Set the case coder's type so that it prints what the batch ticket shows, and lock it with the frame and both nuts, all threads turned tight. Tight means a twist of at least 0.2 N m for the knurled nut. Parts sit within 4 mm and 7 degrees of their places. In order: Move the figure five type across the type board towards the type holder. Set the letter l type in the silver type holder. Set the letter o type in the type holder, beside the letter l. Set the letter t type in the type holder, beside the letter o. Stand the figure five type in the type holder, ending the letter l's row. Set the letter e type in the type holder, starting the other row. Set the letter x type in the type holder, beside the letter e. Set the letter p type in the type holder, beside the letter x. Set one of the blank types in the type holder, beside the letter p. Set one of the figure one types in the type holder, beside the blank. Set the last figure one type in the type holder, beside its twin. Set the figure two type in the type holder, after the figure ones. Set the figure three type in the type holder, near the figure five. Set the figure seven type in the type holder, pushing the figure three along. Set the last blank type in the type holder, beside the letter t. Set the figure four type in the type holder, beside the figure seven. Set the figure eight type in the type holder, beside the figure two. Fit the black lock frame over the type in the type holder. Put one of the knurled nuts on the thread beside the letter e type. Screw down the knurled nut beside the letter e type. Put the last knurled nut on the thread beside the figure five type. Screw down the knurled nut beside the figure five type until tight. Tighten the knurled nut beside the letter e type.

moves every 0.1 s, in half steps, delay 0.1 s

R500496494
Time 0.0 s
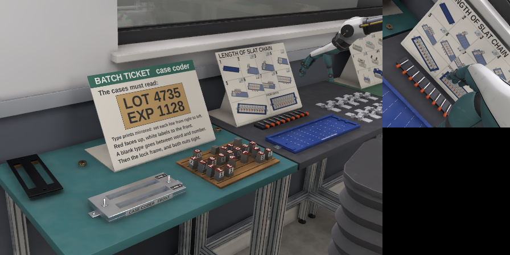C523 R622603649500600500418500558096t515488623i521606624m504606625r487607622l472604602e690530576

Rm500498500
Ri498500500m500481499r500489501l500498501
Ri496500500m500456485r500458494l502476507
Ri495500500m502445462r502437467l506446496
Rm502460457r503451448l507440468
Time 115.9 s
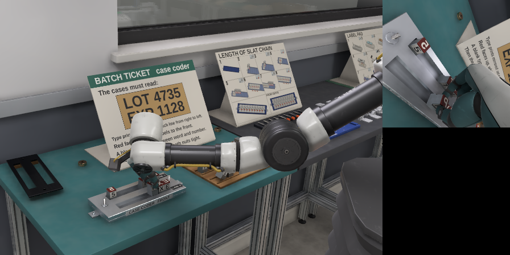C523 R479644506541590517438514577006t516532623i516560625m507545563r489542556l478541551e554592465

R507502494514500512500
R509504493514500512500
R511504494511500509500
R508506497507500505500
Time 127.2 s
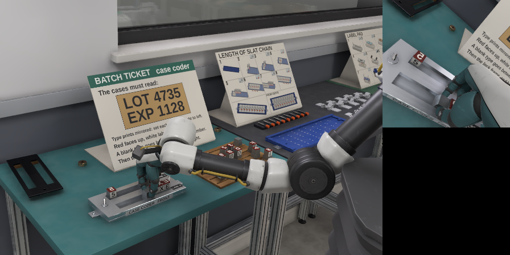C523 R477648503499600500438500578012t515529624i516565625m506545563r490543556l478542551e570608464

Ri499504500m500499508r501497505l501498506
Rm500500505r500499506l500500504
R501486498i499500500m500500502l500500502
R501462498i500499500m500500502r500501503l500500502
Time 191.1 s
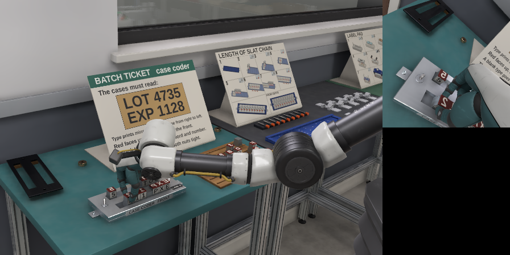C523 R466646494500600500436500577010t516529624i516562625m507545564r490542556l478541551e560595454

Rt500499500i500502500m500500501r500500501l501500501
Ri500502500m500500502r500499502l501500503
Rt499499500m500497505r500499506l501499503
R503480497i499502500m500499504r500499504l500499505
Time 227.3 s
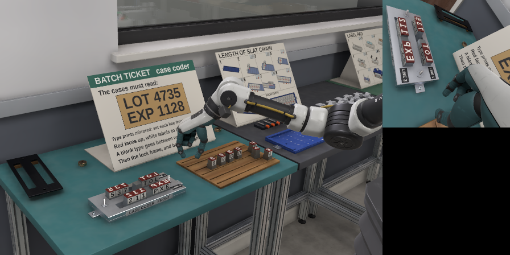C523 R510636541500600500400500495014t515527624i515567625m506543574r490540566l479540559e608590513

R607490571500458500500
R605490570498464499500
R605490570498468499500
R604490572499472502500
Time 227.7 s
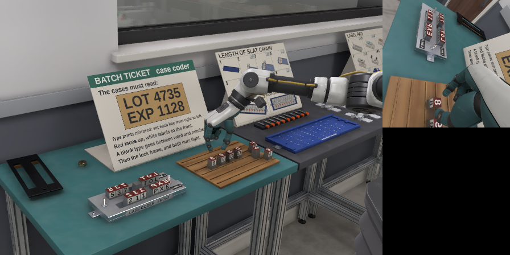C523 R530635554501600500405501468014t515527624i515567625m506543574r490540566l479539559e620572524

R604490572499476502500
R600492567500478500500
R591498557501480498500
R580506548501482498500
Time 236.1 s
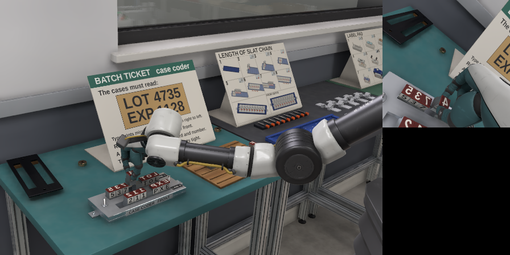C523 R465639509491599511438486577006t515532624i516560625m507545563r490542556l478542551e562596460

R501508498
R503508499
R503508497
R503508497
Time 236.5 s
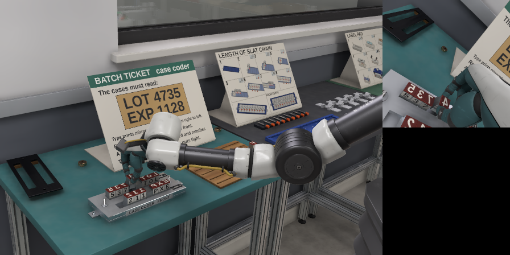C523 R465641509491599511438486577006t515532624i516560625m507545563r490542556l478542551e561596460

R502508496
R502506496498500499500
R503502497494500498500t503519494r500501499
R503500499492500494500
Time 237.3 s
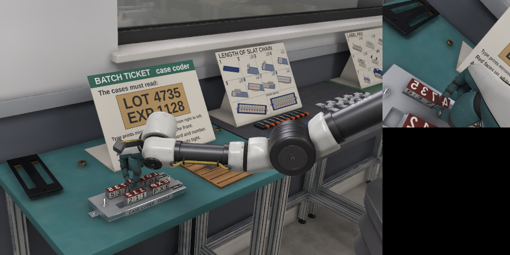C523 R465645509498600502438498578006t516532624i516560625m507545563r490543556l478542550e556589462

R502500501
R501498498
hold
hold
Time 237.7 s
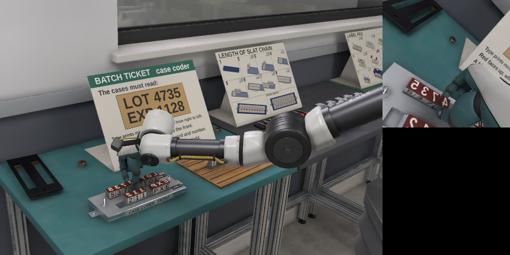C523 R464646510500600500437500578006t516532624i516560625m507545563r490543556l478542550e555588463

Rt502518494i503483494
Rt501509498i501492498
Rt500499500i500501500
Rt500498500i500502500
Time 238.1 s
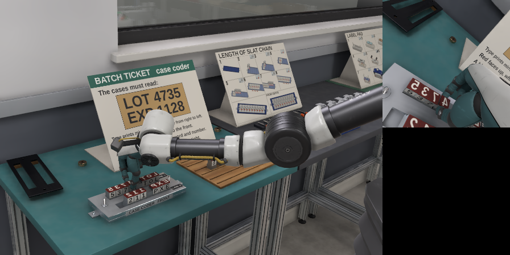C523 R464646509500600500437500578007t516531624i516560625m507545563r490543556l478542550e555588463

R503498497t500496500i500504500
hold
hold
Ri499502500m500500502r500499502l500499501
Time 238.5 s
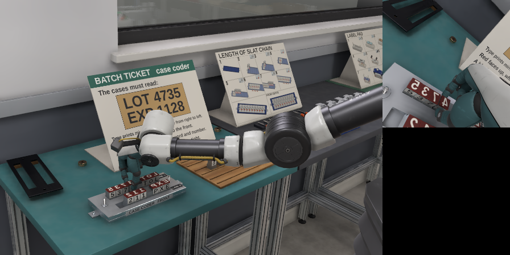C523 R464646509500600500438500578013t515527624i516564625m507545563r490543556l478542550e555588463

Rm500499507r500498506l501498505
R504480500i500502500m500499505r500499504l500499504
R508458501i500501500m500498505r500499507l501499506
R527446518m500498504
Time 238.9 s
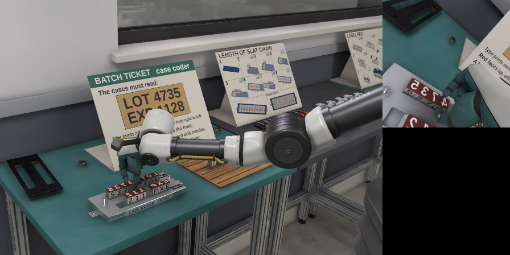C523 R465643510500600500438500578014t515527624i515567625m507543569r490541561l478540555e556589463

R557452539500498500500r500499504l501499504
R585468557m500500502r500500502l500500502
R598478567500496500500m500501502l500500501
R603486571
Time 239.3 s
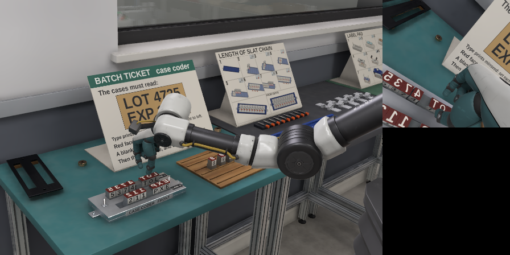C523 R478637519499600500437500577013t515527624i515567625m507542572r490540566l479539559e568600471

R604488573501496498500
R604488573m499501501
R604488573501496498500
R603490571500496500500m500501501
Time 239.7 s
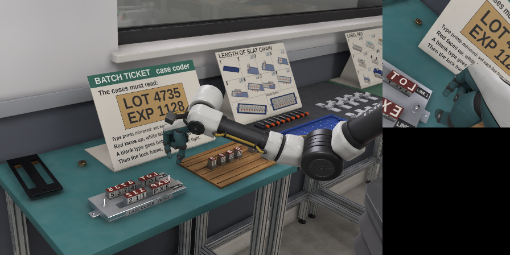C523 R498635534500600501435499576014t515527624i515567625m506543573r490540566l479539559e587605486

R601490570498496499500
R592494564
R584500559500498500500
R567512543500498500500
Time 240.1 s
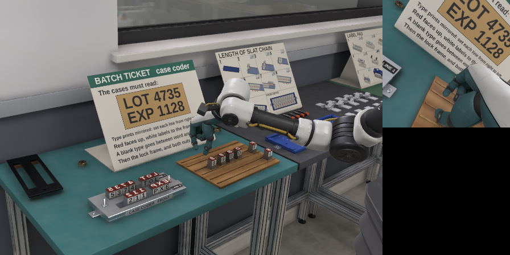C523 R517635547500600500433500575014t515527624i515567625m507543574r490540566l479539559e609600504

R543524527
R521526513
R507516503
hold
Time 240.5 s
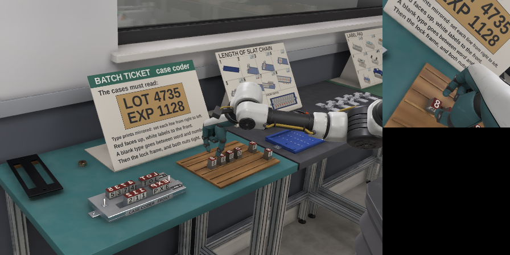C523 R522639551500600500433500574014t515527624i515567625m507543574r490540566l479539559e616597508

hold
hold
R500506500
R498516499
R498524499
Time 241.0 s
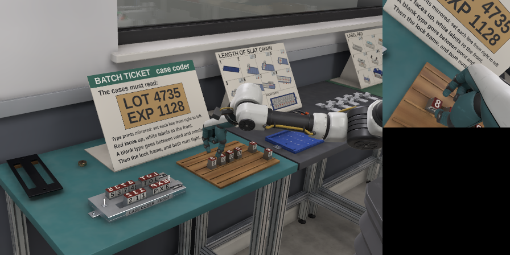C523 R522640552500600500433500574014t515527624i515567625m507543574r490540566l479539559e616598507

R498522499
R501518498
R501512498
R501506498
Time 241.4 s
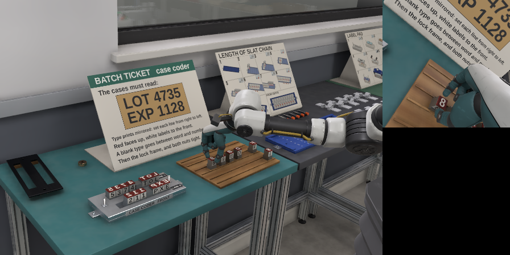C523 R522645552500600500433500574014t515527624i515567625m507543574r490540566l479539559e615600505

R501502498
hold
hold
hold
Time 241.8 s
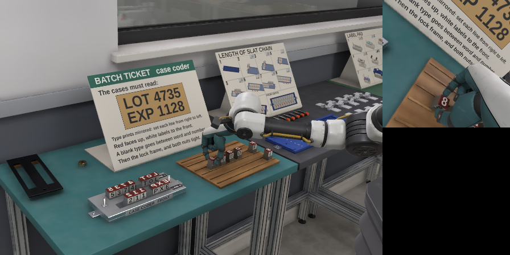C523 R522646552500600500433500574014t515527624i515567625m507543574r490540566l479539559e615600505

Rt499505500i500495500
hold
Rt500504500i501495500
Rt500504500i500495500
Rt500501500i500498500
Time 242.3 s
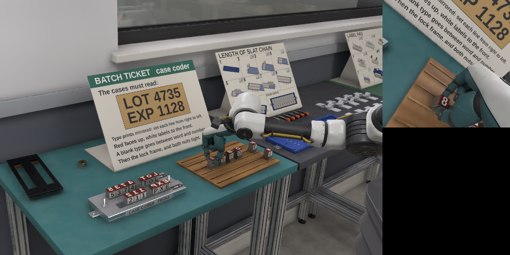C523 R522646552500600500433500574008t515530624i516563626m507543574r490540566l479539559e615600505

Rt501508498i501492497m500500499r500500499l500500499
Rt502515495i503485494m500500497r500500497l501500497
Rt502520493i503481493
R499494497m500500497r500500497l501501497
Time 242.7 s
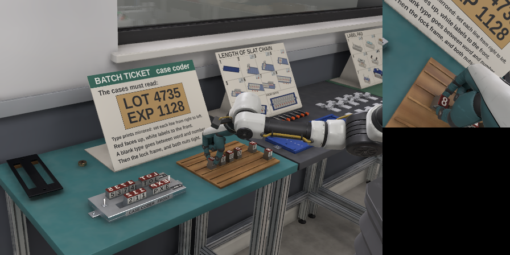C523 R522646552500600500433500574006t515532624i516561625m507544572r490540564l479539557e615600505

R499474497i503481493m500500497r500500497
R498450495m500500497l500500498
R487430484m500500497r500500497l500500498
R474426468502500501500
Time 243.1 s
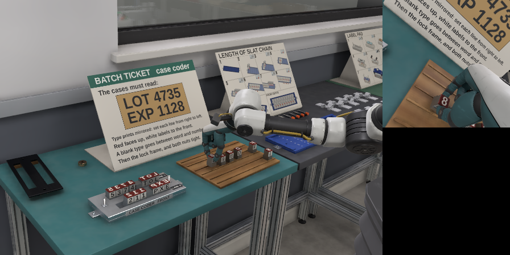C523 R522640551500600500433500574005t515532624i515561625m507544569r490540561l479540555e615598507

R450442444m500500497r500501497l500501498
R431466426503500503500
R419486414503502503500m500500497r500501498l500501498
R418492412505502504500
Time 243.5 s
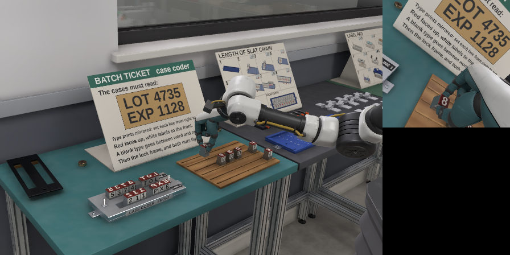C523 R512631541498600501433498574005t515532624i515561625m507544565r490541558l479541552e602605496

R420494412
R421496413505500504500m500501498r500501499l500501499
R423496414505502504500
R422496411505502504500
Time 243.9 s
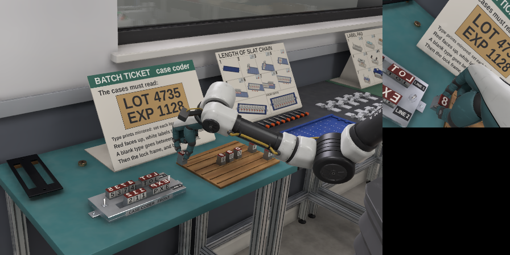C523 R495631524496600504434494575006t515532624i515561625m507545563r490542556l478542551e585609477

R420494412505502504500
R420496412505500504500
R423496414505500504500
R423496414505500504500
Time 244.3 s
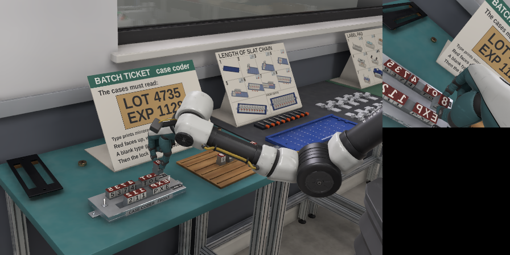C523 R479631508494600507435491575006t515532624i515561625m507545562r490542556l478542551e571605461

R426500417505502504500
R431508421505502504500
R446524438
R464538457
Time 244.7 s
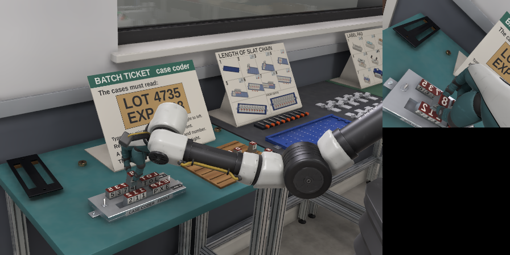C523 R465632492492599510436487575006t515532624i515561625m507545562r490542556l478542551e562598450

R483546478501500503500
R495540491
R501524498
hold
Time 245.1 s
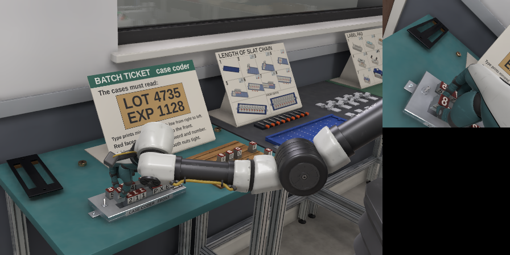C523 R461641488491599511436486575006t515532624i515561625m507545562r490542556l478542551e560596449

hold
R503496497
hold
R504498500
R507498503499502502500
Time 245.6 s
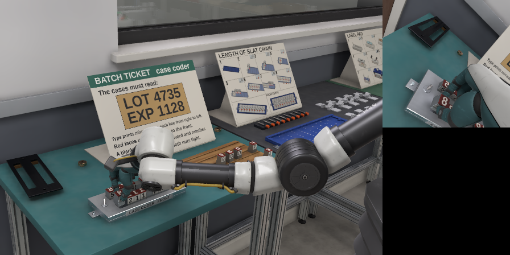C523 R461642488491599511436486575006t515532624i515561625m507545562r490542556l478542551e560597449

R510500506499504502500
R509504504
R504506500
R503506497499500497500
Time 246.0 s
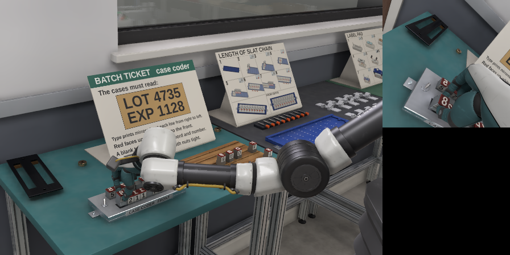C523 R462643490491599510437486576006t515532624i515561625m507545562r490542556l478542551e561598449

R503502497497500497500
R503500499492500492500
R500502500487500490500
R497502503486500488500
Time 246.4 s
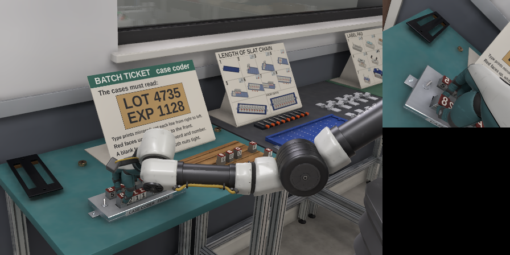C523 R462644490494600507437491577006t515533624i515561625m507545562r490542556l478542551e559595450

R499506502488500488500
R500506500
R501504498
hold
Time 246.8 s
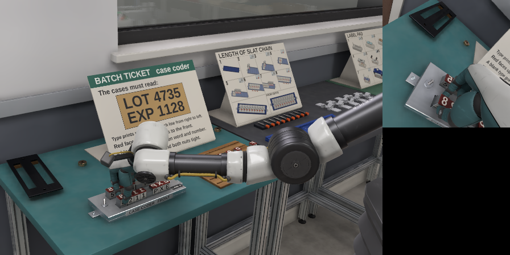C523 R462646490500600500437500577006t515533624i515561625m507545562r490542556l478542551e556591452

hold
hold
Rt501510497i501490497
Rt500499500i500499500
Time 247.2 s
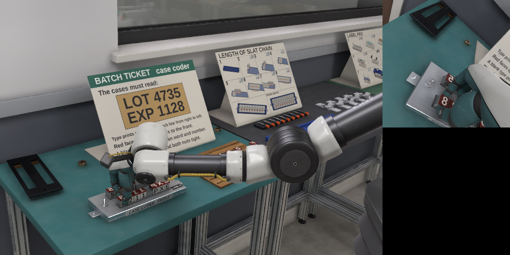C523 R462646490500600500437500577006t515533624i515561625m507545562r490542556l478542551e556591452

Rt500498500i500502500
Rt500496500i500504500
hold
R503496499
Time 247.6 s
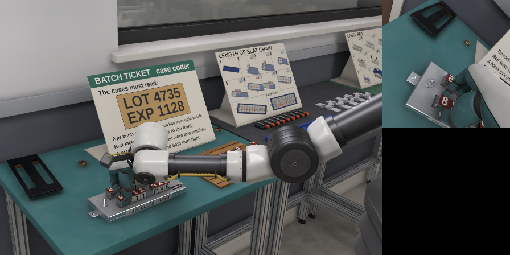C523 R462646490500600500436500577011t514529624i515564626m507545562r490542556l478542551e556591452

Ri500501500m500499504r500500503l500498503
Rt501499500i500501500m500499506r500499504
R504484500m499500506r500497505l501498506
R506462502500498500500t500499500m499500503r500499505l500500504
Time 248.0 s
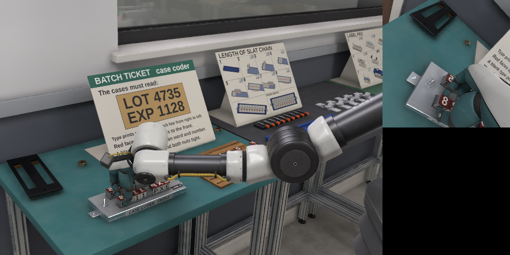C523 R462646490500600500436500577013t515528624i515566626m507544567r490541559l478540553e556591452

R514446523497490501500m500500502r500500504l500500502
R530444554497478501500m500500502r500501503l500500502
R543454583495468502500m500500502r500500502
R550458599493460501500m500500502r500500502
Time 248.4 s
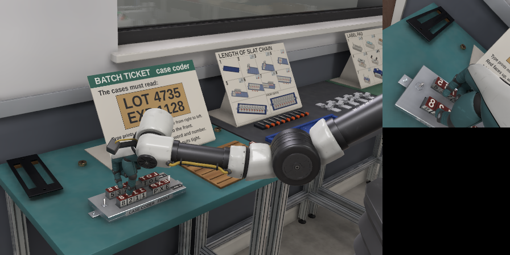C523 R465637497499600499430500571013t515527624i515567626m506544570r490541564l478540557e561596459

R551460601493458501500m500500502l501500501
R548462594495460502500m500500502
R543470583495464502500m500500502
R538480570496470500500m500500502l500499501
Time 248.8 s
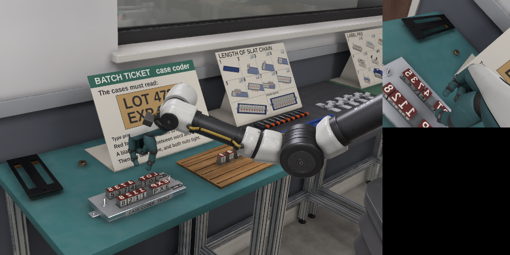C523 R474631516499600494413502550013t515527624i515567626m506544572r490540566l479540559e570597478

R528488548496478500500
R516494524
hold
hold
